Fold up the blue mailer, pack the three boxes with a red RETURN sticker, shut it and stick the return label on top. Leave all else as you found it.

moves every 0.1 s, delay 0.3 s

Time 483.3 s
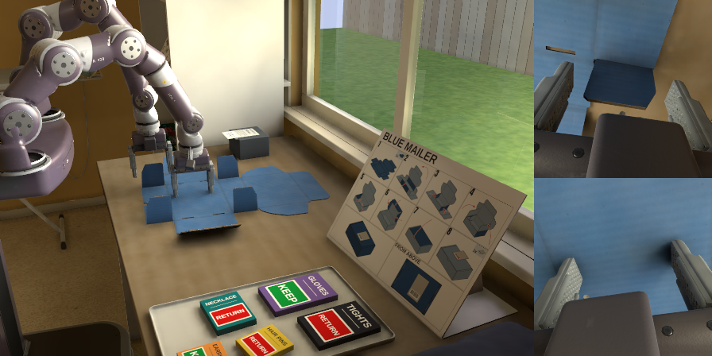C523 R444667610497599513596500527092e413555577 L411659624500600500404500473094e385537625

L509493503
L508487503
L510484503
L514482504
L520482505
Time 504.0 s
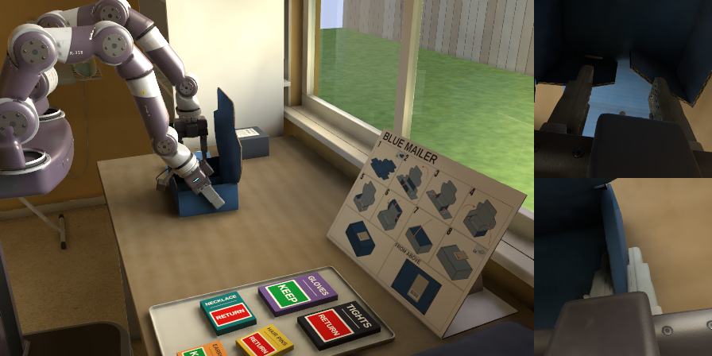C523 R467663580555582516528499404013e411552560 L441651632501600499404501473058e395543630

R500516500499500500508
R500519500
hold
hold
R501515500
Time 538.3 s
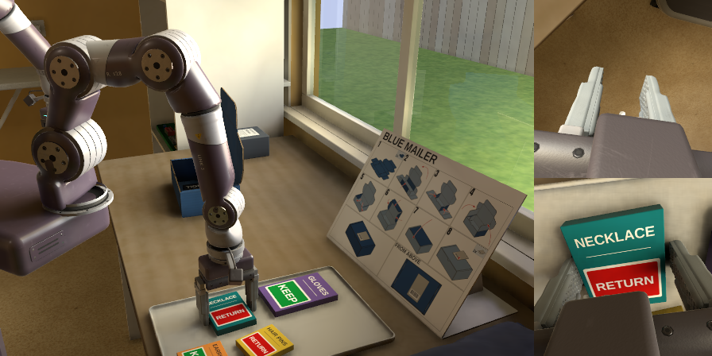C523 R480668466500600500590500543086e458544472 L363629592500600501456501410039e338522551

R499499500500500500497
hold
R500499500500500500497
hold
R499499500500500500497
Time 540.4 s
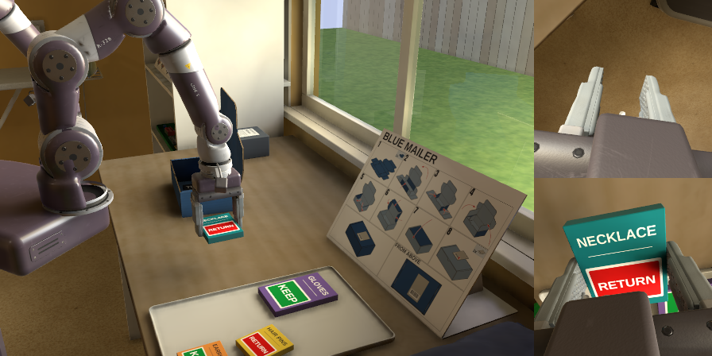C523 R471644518501600499593500537079e440527502 L363629592500600501456501410039e338522551

R487496563
R486497563502501501500
R485497562502502500500
R484498562
R483500562501501500500
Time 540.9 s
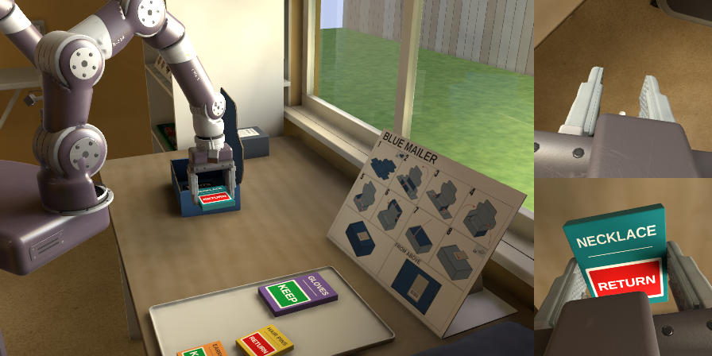C523 R465642548501600499594500535079e437529515 L363629592500600501456501410039e338522551

R483501561501502501500
R482501561
R482501561501501500500
R482502562502501500500
R483502558502501500500
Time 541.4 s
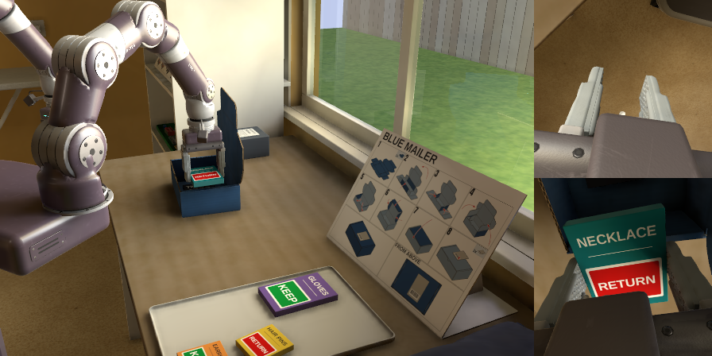C523 R455642584500600499595500532079e432540536 L362629592500600501456501410039e338522551

R488501535
R495500512
hold
hold
hold
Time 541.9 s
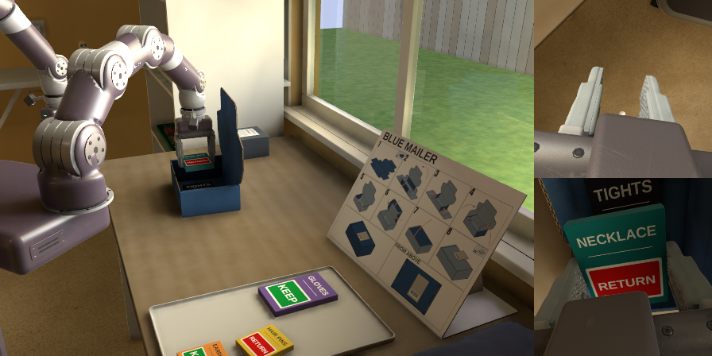C523 R448642606500600499595500531079e429551549 L362630592500600501456501410039e338522551

hold
R503514501500501500500
R506529501
R507536501
R506534501
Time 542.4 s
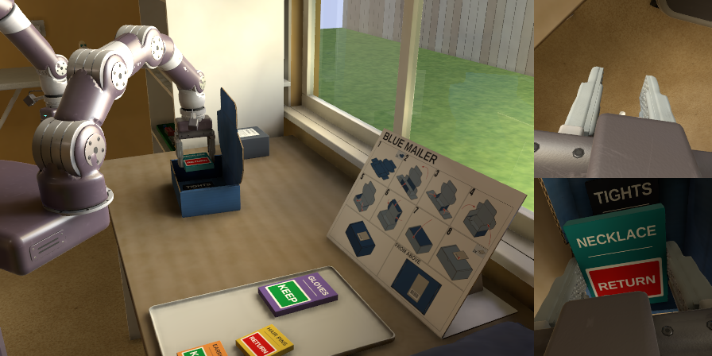C523 R449644607500600500595500530079e429553549 L362629592500600501456501410039e338522551

R504527500
R503520499
R501515499
R500512499
hold
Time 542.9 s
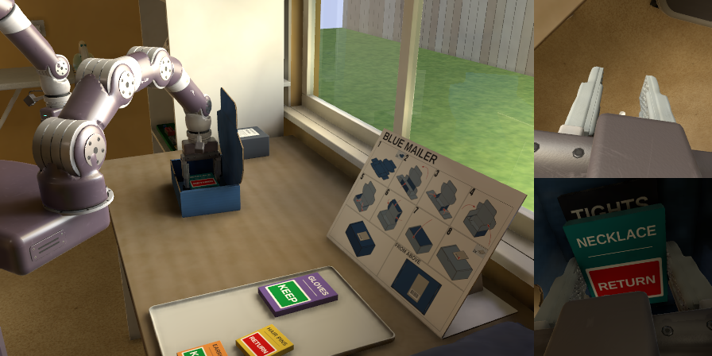C523 R451661607500600500595500530079e432565553 L362629592500600501456501410039e338522551

R500501499500501500515
hold
hold
hold
hold
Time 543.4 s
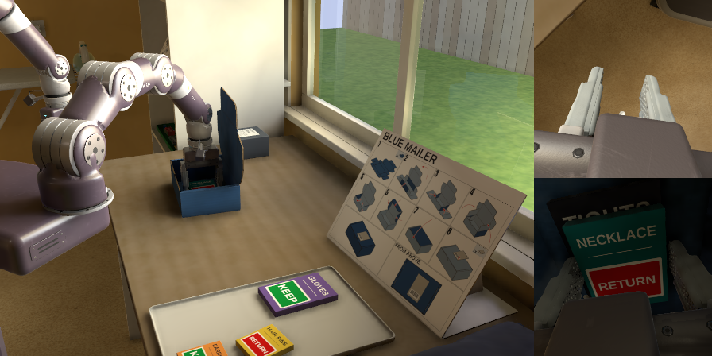C523 R452664607500600500596500529094e432568554 L362629592500600501456501410039e338522551

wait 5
R499477498
R497456497
R497449494
R499456487500502500500
R505470471500505500500
R509484455499507500500
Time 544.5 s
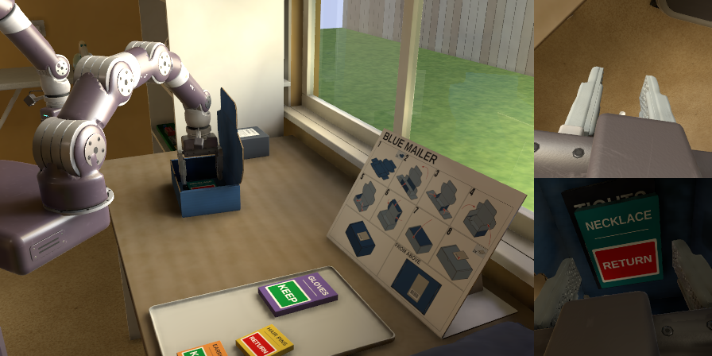C523 R451651606500600500596500529094e431557550 L362629592500600501456501410039e338522551

R511492444499509500500
R512495439500510500500
R513497438500511500500
R513498438499511501500
R512498438499510501500
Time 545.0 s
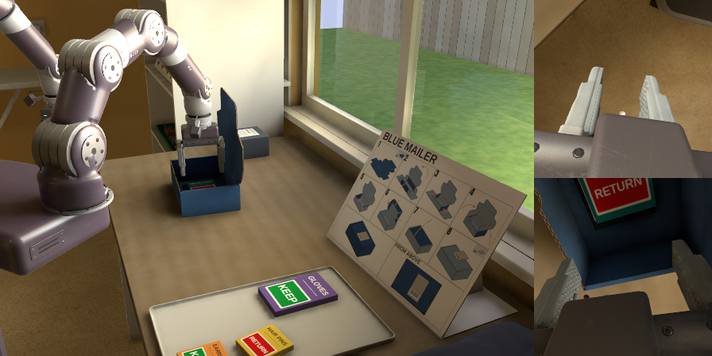C523 R456642583500600501599499516094e433539535 L362629592500600501456501410039e338522551

R512498439499510500500
R513498439499510500500
R513498438499510500500
R512499438499511500500
R512499439498512500500
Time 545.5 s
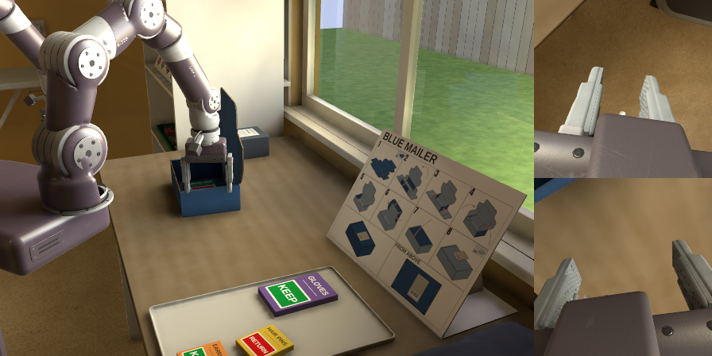C523 R463641554500600501600500498094e435531521 L362629592500600501456501410039e338522551

R512499439498512499500
R512499439499513499497
R513500439499514500500
R513500438499514500500
R513501439498515500500
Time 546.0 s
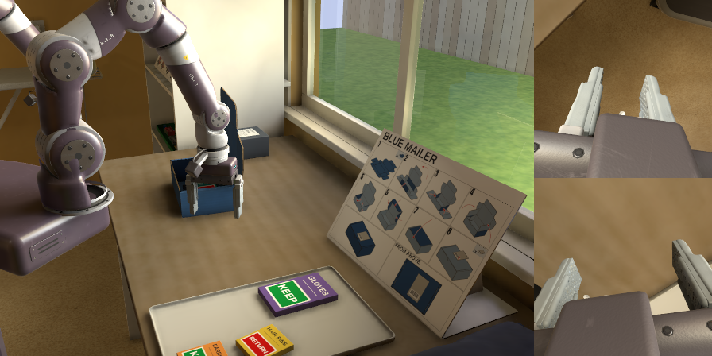C523 R471641519500600501597500475091e438525500 L363629592500600501456501410039e338522551

R512501439498515500497
R513501439498515499500
R513501439499516499500
R513501439499516500500
R513501439498515500497
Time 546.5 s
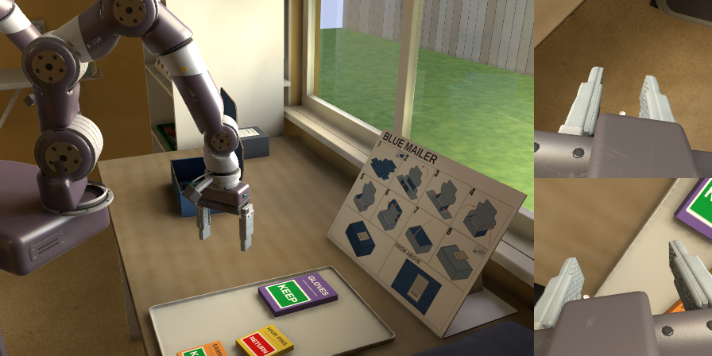C523 R479642486500600501586501450088e443525485 L363629592500600501456501410039e338522551

R513501438498515500500
R513501439498516500497
R513501439498516499500
R512501443498515499500
R507500463499509500500
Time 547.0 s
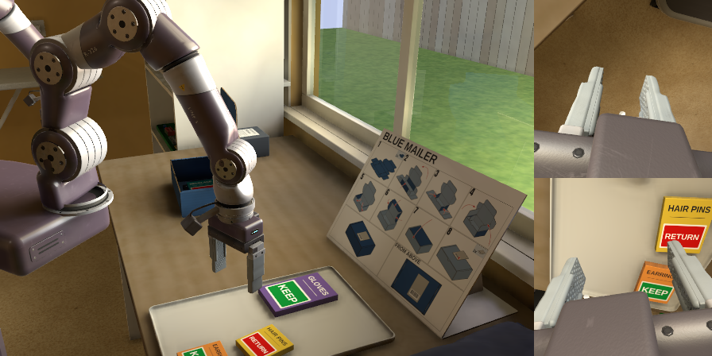C523 R486643454499600501568501427082e448529468 L363629592500600501456501410039e338522551

R502500486499503500500
R500499498
hold
hold
hold
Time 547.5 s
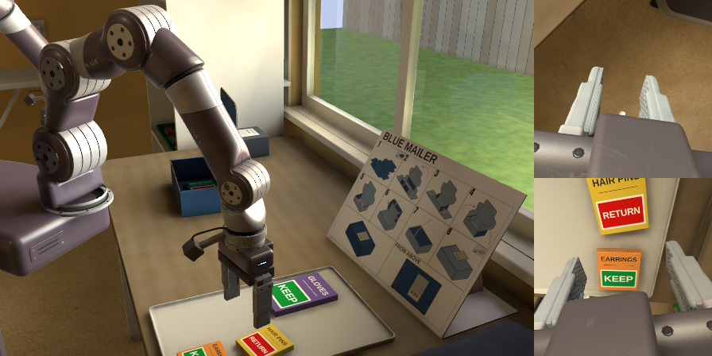C523 R490643438500600501558501418082e451533460 L363629592500600501456501410039e338522551

hold
R500499501
hold
hold
hold
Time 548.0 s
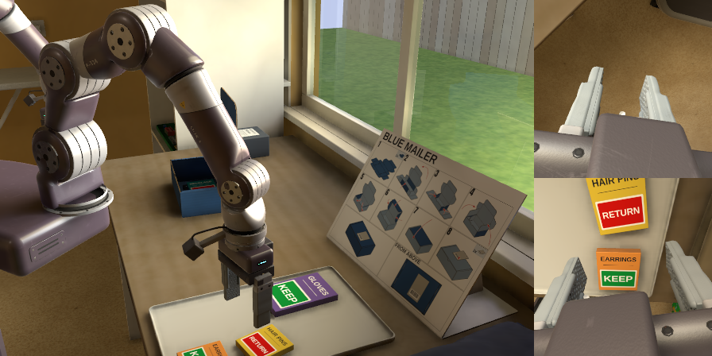C523 R490643438500600500558500418082e451533460 L363629592500600501456501410039e338522551

R506512504500501500500
R512526508
R515531509500501500500
R514529508
R509526506500501499500
R505522504
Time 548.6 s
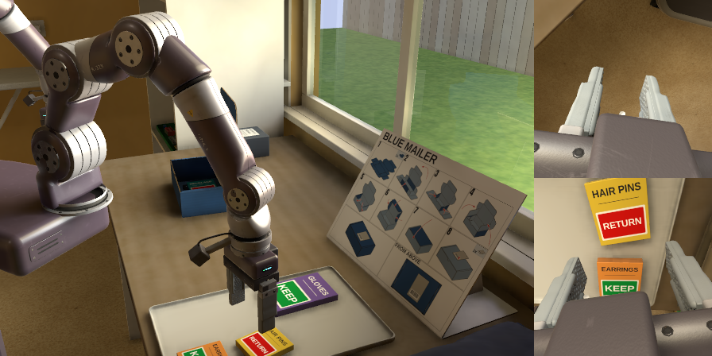C523 R493649440500600500557500418082e455537460 L362629592500600501456501410039e338522551

R501517502
R500514501
R500512501
R500509500
R499505500
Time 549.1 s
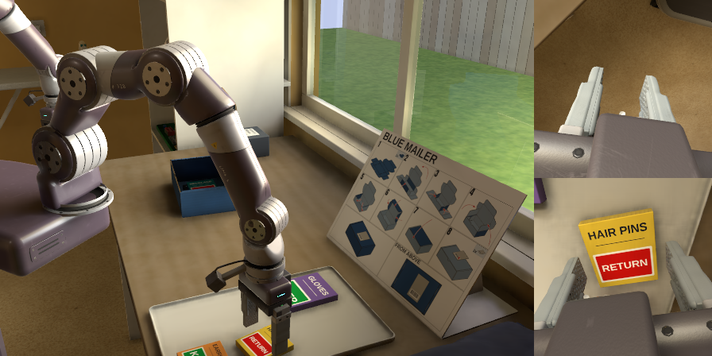C523 R498663443500600500556500417082e463547459 L363629592500600501456501410039e338522551

hold
hold
hold
hold
R499499500500500500497
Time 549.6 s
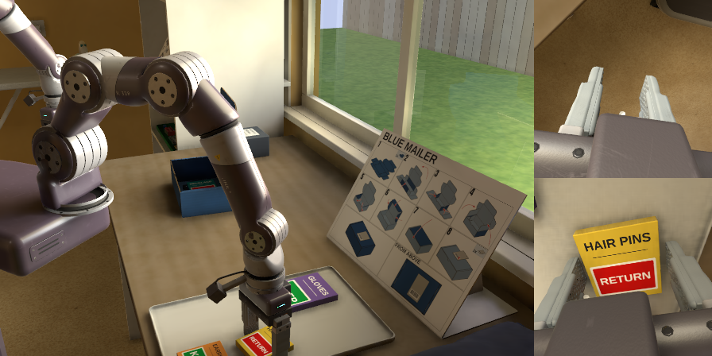C523 R498667443500600500556500417082e464551458 L363629592500600501456501410039e338522551

hold
R499499500500500500497
hold
R499499501500500500497
hold
R500499500500500500497
